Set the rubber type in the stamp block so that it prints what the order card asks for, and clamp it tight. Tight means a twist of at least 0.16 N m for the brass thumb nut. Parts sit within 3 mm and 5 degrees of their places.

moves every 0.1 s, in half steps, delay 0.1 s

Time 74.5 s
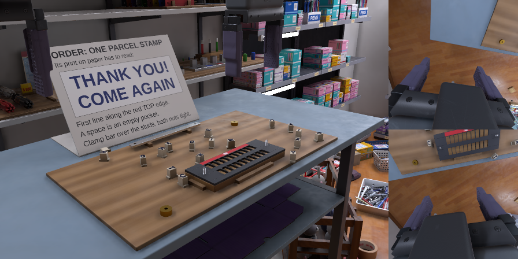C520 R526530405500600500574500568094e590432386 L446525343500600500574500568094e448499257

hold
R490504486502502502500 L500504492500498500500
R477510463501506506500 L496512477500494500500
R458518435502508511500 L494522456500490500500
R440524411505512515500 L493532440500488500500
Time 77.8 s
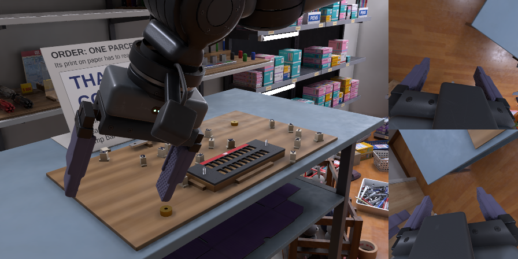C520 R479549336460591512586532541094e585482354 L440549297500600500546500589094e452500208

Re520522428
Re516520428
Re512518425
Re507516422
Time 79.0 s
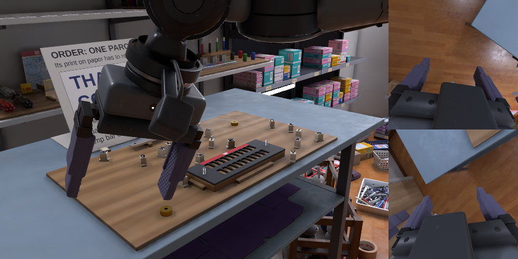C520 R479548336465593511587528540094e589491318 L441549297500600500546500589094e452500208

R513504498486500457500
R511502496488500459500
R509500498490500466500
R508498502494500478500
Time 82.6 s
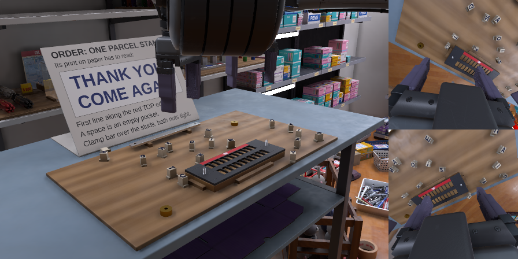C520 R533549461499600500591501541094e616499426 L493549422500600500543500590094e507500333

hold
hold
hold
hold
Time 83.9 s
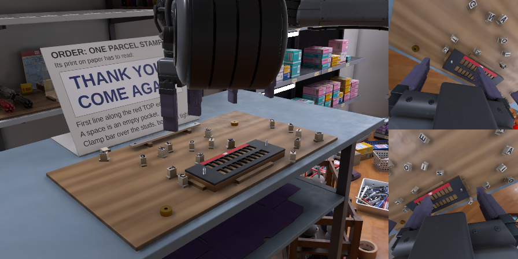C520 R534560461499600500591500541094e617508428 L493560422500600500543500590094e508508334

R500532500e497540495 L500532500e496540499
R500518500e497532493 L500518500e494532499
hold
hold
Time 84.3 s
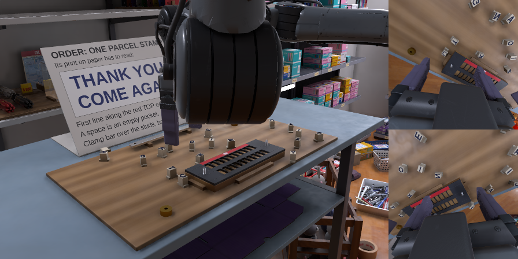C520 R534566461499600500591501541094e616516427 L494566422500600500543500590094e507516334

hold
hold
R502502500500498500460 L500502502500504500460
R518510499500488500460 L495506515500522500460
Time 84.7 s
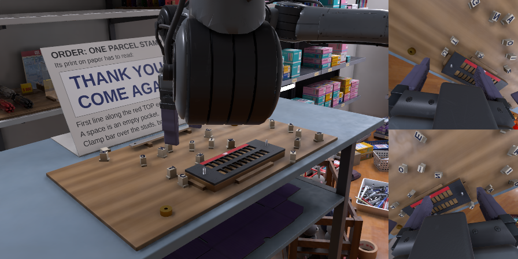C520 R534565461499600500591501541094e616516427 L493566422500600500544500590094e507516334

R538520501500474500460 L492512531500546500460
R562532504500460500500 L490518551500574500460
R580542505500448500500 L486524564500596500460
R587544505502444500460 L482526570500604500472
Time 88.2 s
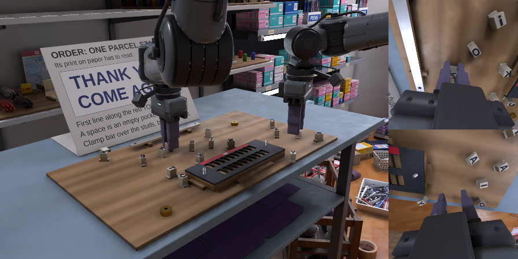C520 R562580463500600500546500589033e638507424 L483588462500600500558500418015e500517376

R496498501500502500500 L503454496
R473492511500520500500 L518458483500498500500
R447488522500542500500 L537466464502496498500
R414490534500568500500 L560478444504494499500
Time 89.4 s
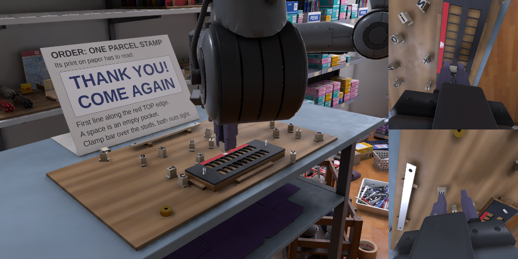C520 R513579483501600499597499474033e594519444 L517576430504599510567505426015e512517335

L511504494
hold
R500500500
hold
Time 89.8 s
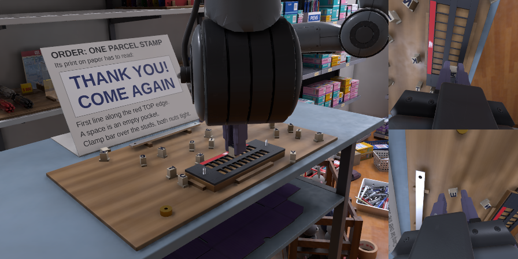C520 R509580485500600500592500462033e591519446 L521577427505599510567504426015e511516333

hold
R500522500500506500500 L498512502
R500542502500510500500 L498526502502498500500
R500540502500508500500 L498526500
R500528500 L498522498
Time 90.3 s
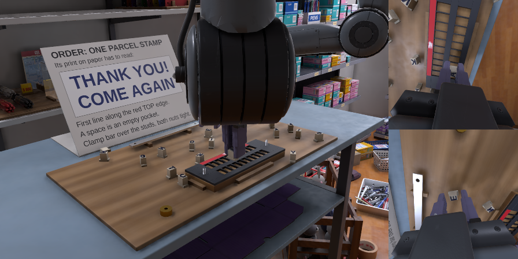C520 R509585485500600500591500459033e590519446 L520580427505599510568504427015e509516333

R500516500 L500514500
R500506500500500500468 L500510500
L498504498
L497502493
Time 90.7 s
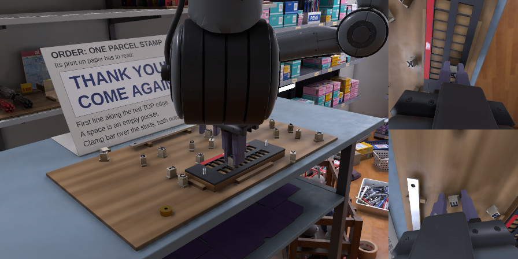C520 R509589485500600500590500457033e589519446 L520584427505599511568505427015e507516333

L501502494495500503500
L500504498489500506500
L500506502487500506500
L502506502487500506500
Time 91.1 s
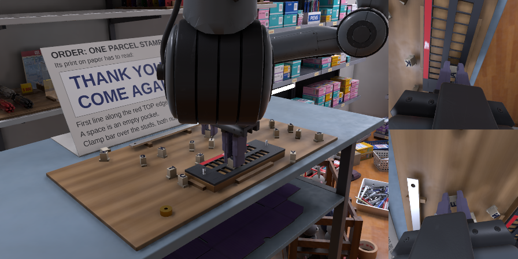C520 R509589485500600500590500457016e589519446 L520584426503600507568503427015e506516335

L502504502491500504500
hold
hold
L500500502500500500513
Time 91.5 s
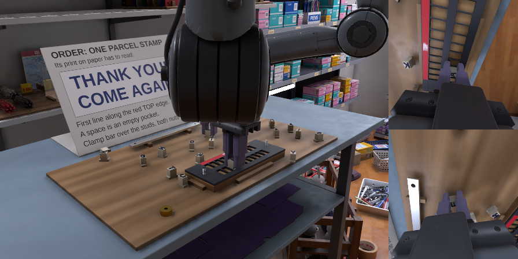C520 R509589485500600500590500457015e589519446 L520585426500600500568500427015e506517339

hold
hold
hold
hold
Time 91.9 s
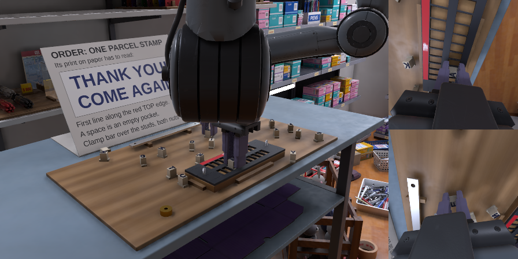C520 R509589485500600500590500457015e589519446 L520585427500600500568500427026e506518339

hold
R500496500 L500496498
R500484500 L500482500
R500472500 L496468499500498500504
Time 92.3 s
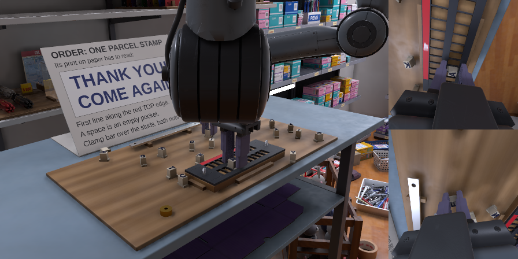C520 R509588485500600500590500457015e589519446 L520584427500600500568500427028e507518339

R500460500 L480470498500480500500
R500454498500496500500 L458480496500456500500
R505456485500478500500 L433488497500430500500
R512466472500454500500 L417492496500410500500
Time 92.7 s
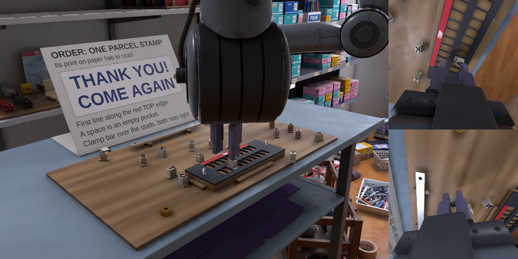C520 R509579485499600500592501460015e591519446 L513579426500600500583500445032e510517337

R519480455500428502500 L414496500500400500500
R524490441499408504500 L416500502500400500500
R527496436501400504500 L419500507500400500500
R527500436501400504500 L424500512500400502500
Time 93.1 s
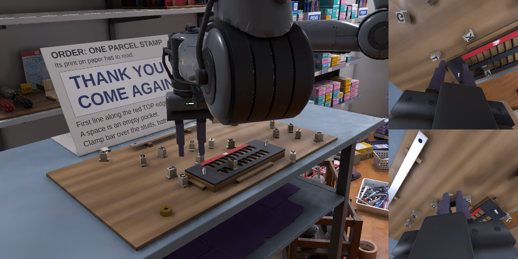C520 R513575474497600500598503519015e598519441 L495578426501600500598499517032e515517338

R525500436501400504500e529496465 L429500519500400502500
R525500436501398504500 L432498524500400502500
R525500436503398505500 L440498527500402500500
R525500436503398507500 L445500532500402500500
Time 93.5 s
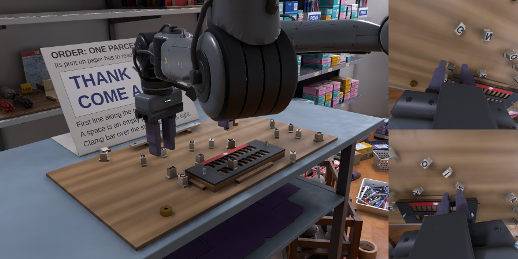C520 R519575459495600499556504583015e606519435 L479578431500600500558500581032e513519346

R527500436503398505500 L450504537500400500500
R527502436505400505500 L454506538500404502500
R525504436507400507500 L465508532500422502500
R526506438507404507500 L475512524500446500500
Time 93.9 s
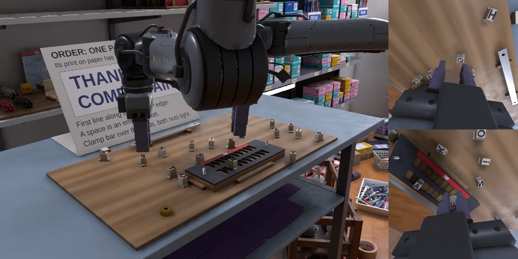C520 R525575445491600497480501598015e613518434 L468579438500600500488500599032e508519358

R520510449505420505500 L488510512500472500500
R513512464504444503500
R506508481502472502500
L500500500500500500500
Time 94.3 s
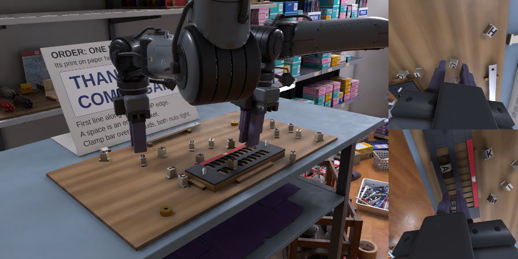C520 R529577435489599496433495574015e617517444 L466580441500600500470500595032e507519363

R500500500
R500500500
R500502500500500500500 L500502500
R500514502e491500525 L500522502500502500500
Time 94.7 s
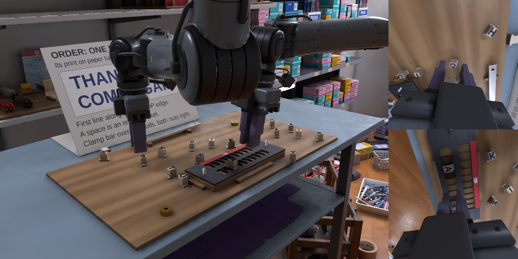C520 R529577434489599496432495573015e617517446 L466580441500600500469500595032e507519363

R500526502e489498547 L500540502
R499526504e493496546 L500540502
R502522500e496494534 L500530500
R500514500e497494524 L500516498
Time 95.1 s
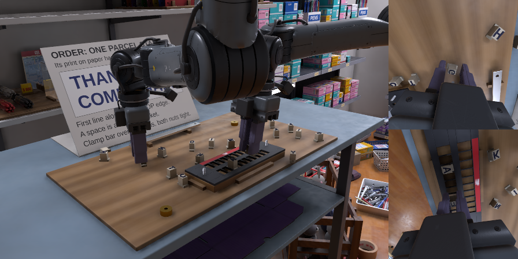C520 R529582435489599496432495573015e616517454 L466588441500600500470500595032e510519366

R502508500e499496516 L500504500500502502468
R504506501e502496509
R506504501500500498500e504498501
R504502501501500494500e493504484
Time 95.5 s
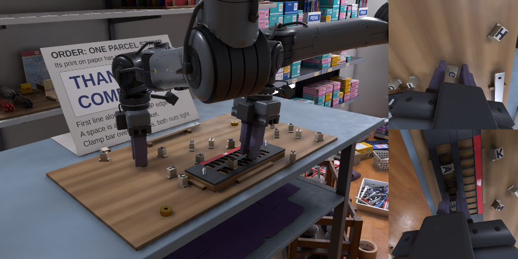C520 R530584435489599496432495573015e616516458 L466589441500600500471500596032e510519366

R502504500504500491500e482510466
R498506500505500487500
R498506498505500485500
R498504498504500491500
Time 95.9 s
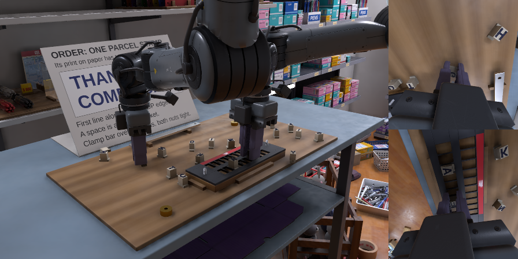C520 R530585435497600499432499573015e613518451 L466589441500600500471500596015e510519366

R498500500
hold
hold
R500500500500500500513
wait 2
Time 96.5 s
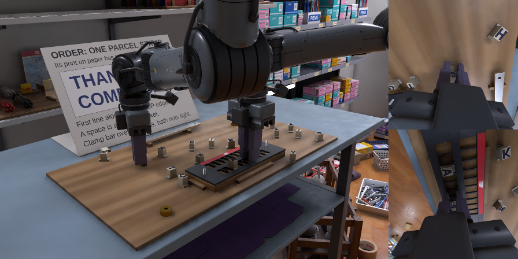C520 R529585435500600500432500573015e610519447 L466589441500600500471500596015e510519366

hold
hold
hold
R500498500 L500498500
R500482500 L500486500
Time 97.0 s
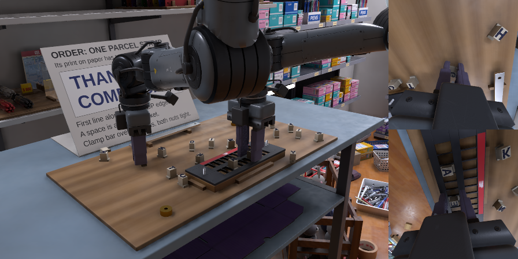C520 R529585435500600500432500573028e610519447 L466589441500600500471500596015e510519366

R502466502500502500504 L500470500
R512468521500510500500 L498458498
R526480546500520500500 L502454498500502498500
R544488576500532498500 L516458499502520498500
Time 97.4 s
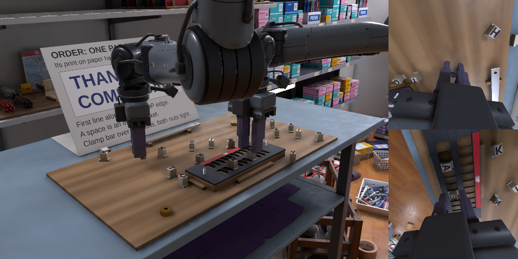C520 R530580437500600500434500575028e612518438 L466583441499600500471500596015e508519364

R555492594500542498500 L536466495502544498500
R562498600500544500500 L553480488502570500500
R561500604502544500500 L568490487502590500500
R561502605502546500500 L574496486504598499500
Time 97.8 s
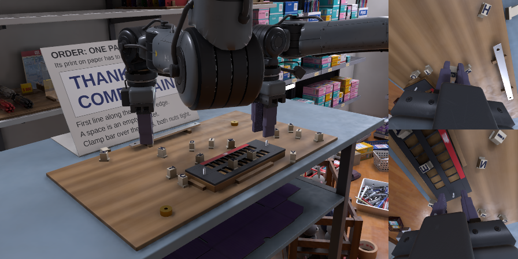C520 R542578456500600499459501591032e618516427 L473576440500600502503498600015e507520357

R556504600502544500500 L572500485506600499500
R546510580502536500500 L572500485506600501500
R531512559502526498500 L574500486506598503500
R516508534502514498500 L574500486506598503500
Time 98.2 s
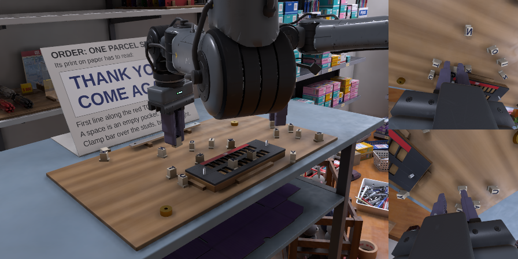C520 R554579477500600499489501599032e615515421 L489575436502600505572496570015e514519347

R504502511500504500500 L574500486506598503500
L572502485505598505500
L572502485507600505500
L572502487507598505500
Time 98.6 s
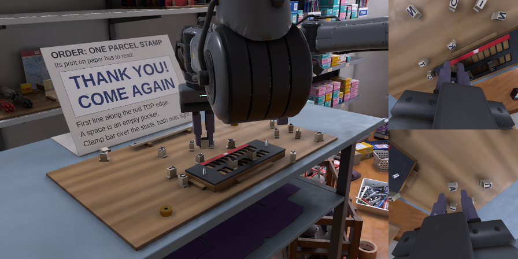C520 R557580481500600499495501600032e614515422 L506575433502600507600498500015e515518339

L572506487507594505500
L557508489506576503500
L540510491504554503500
L521506498502528500500
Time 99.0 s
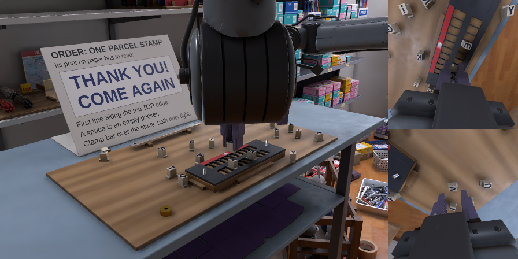C520 R557580481500600500495500600032e614515422 L521576430504599510577503436015e511517335

L504502499502510500500
hold
L498500500500498500500
L500500502
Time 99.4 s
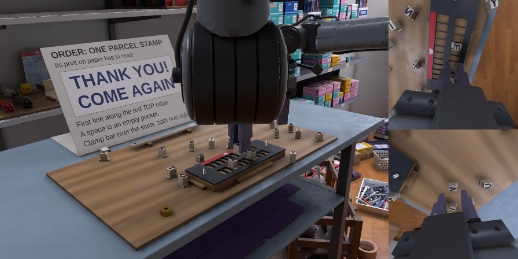C520 R557580481500600500495500600032e614515422 L523577429505599511567505426015e509517335

R500504500 L502502502
R500522500500506500500 L498514500
R500540500500510500500e551498561 L496526497
R502540502e547498562 L500526498
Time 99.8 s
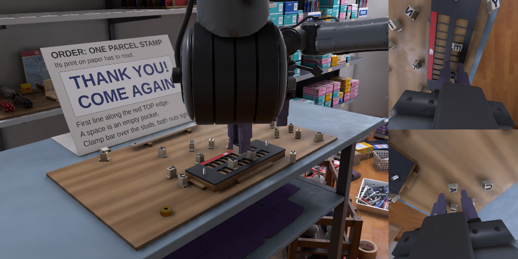C520 R556582481500600500497500600032e617515425 L523578430505599511568505427015e509517335

R502528502500502500500 L500522502
R500516498 L498516500
R498506498500500502468 L498510498
R500500500 L499504494
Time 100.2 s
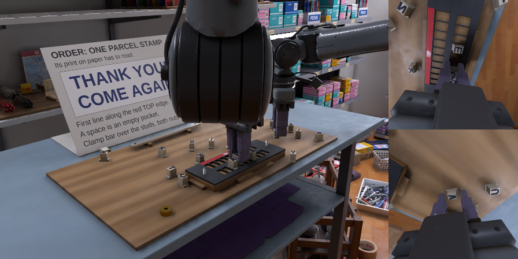C520 R557589481500600500500500600032e624515434 L523583430505599511568505427015e506517336

L499502494
L499502496495500503500
L500504498489500506500
L500506500487500506500
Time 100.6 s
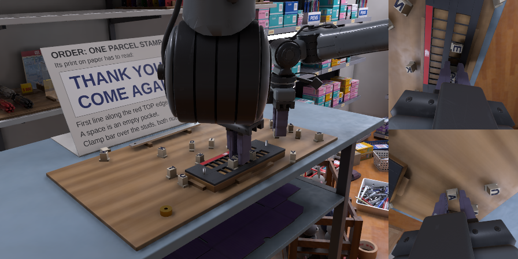C520 R557589481500600500500500600020e624515434 L523584429504599510568504427015e506517336

L500506502487500506500
L500504502491500504500
hold
hold
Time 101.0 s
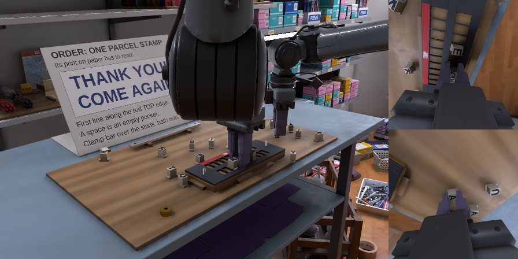C520 R557589481500600500500500600015e624515434 L523585429500600501568500427015e506518341

hold
hold
L500500500500500500513
hold
hold
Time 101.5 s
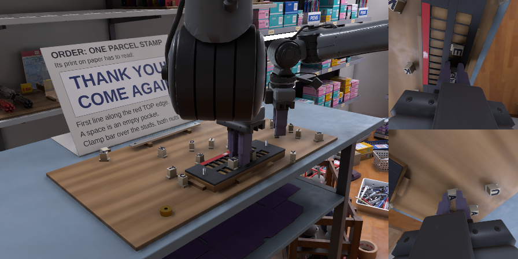C520 R557589481500600500500500600015e624515434 L523585429500600501568500427016e506518342

hold
hold
hold
R500492500 L500490500
R500478500 L500472500
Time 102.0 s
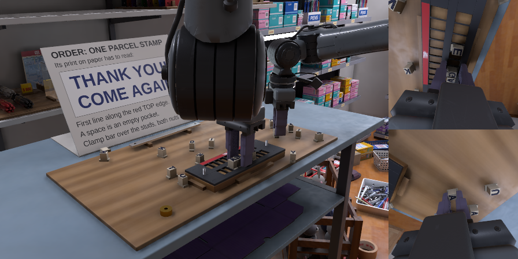C520 R557589481500600500500500600015e624515434 L523585429500600500568500427028e506518342

R498464500 L492466511500508500504
R498456500 L474474532500524500500
R492456488502496498500 L450484558498544500500
R480460466503486496500 L429490582498562500500
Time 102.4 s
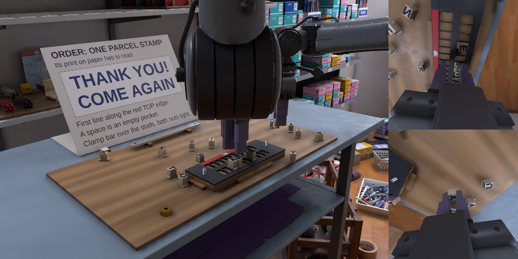C520 R556581480499600500500500600015e616515425 L519579434500600501558500418028e510518343

R463470440505472497500 L418496596500572500500
R441484413505460497500 L414500597502574502500
R435494396505454495500e515508548 L424506587502566502500
R432500389503452494500 L440510566500552500500
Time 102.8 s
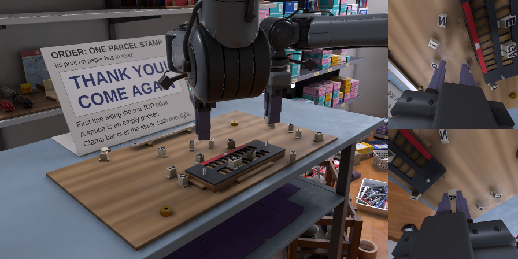C520 R547575465502600504476496597015e618515424 L501579455500600500508500400032e510519365

R432504389503452494500 L464510540500532500500
R434506387503452494500 L487504516
R444508402503456494500 L498502502
R454510424501466494500 L500500498500500500500
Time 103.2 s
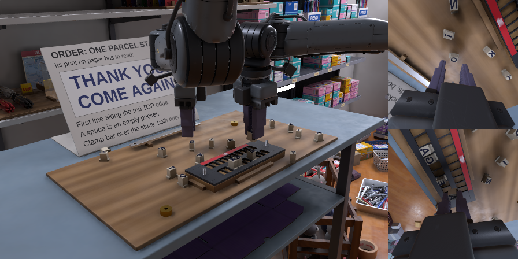C520 R532575441504599509442495582015e612518434 L495580462500600500488500401032e504517377

R470508454501480496500
R489504482500492500500 L500500500
hold
hold
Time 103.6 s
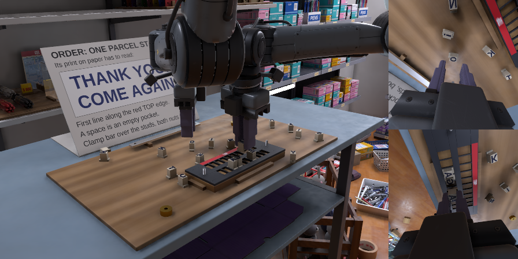C520 R527577433505599511432495573015e605519437 L495580462500600500487500401032e504517377

R498500500 L500500500
R498508500 L500512502
R498522500 L500534502
R498528500 L498542502
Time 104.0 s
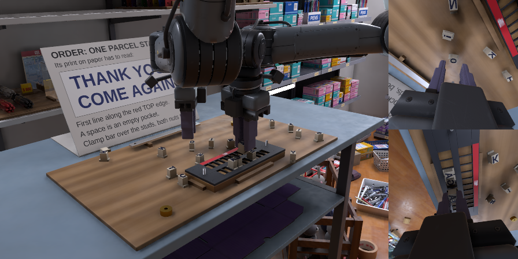C520 R527578432504599510432495573015e604519438 L495583462500600500487500401032e503517377

R498524500 L496534501
R500518500 L498522500
R502512500
R500506498 L502502500502500500468
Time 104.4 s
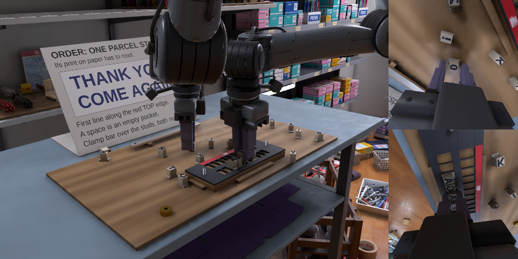C520 R526583432505599511432495573015e603519445 L494589462500600500488500401032e498516378

R497502493
R497504493498500502500
R497504495491500502500
R498504500487500506500
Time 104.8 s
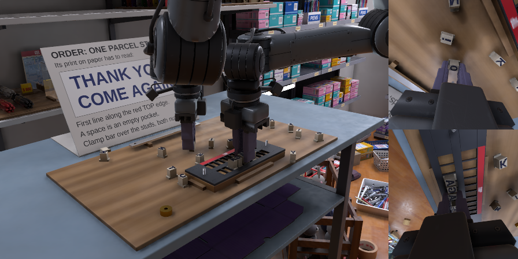C520 R526584432504599509432496573015e602519446 L495589462500600501488500401016e498516377

R500506500486500508500
R500506502489500506500
hold
hold
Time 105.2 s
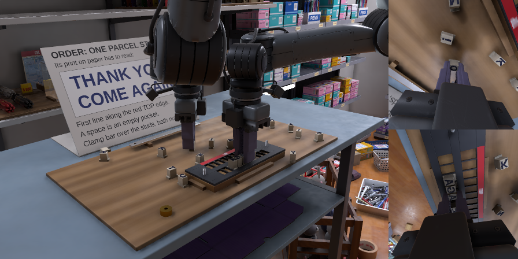C520 R526585432500600500432500574015e605519448 L494589462500600501488501401015e498516377

hold
R500500500500500500513
hold
hold
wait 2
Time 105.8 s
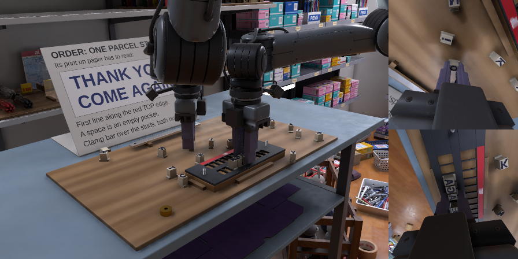C520 R526585432500600500432500574027e605519448 L495589462500600501488500401015e498516377

hold
R500496500 L500498500
R500482500 L500484500
R504468499500502500504 L500470500
R522470504500518500500 L500460500
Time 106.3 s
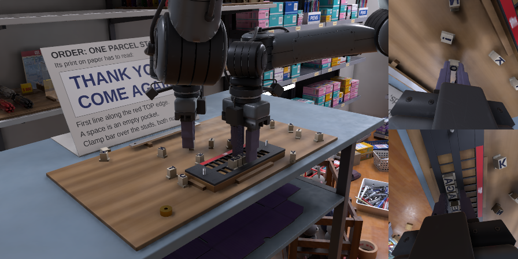C520 R526583432500600500432500574028e605519444 L494588462500600501488501401015e499516377

R542480512500536500500 L503454496498496500500
R569488523500558500500 L512458480498484500500
R588494527500576500500 L522466459496468501500
R597500525500582500500 L536480432493446505500
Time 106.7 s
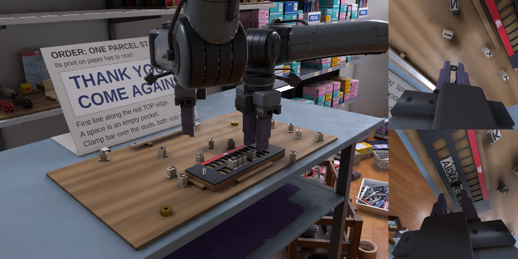C520 R535578435500600500455500589032e617517436 L495578460500600500493500400015e506518375

R593504526502580498500 L545490413493432507500
R573510522500564500500 L549500406492426509500
R550514516500544502500 L546506407492428509500
R525510509500524500500 L537510426493442507500
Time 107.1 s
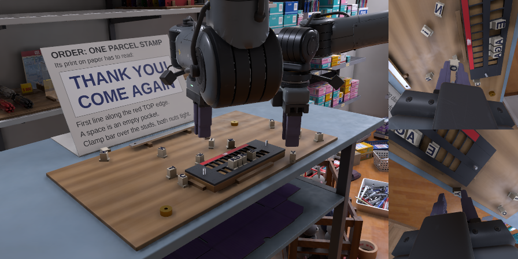C520 R555579440500600500511500599032e638509444 L505575443497600495540496409015e513519358

L526512448495458503500
L512508472498478502500
R500500500
hold
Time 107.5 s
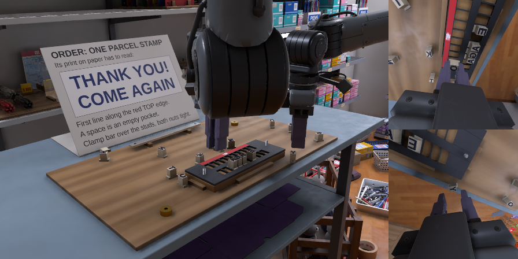C520 R558580441500600500522500598032e642507447 L510577430496599490568496427015e512519347

L500500502500500500500
R498504500 L500502500
R498522500500502500500 L500514500
R500540500500504500500 L500526500
